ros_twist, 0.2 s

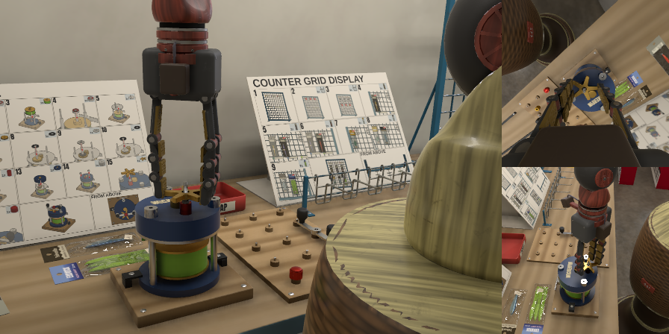R 408 -97 173, 0 0 -100, 97 24 0, 52. Camera 84 472 385, 36 -89 -28, -93 -38 2

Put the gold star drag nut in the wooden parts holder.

twist: {linear: {x: -0.002, y: 0.004, z: 0.007}, angular: {x: 0.00, y: -0.01, z: 1.39}}
gripper: {position: 0.044}
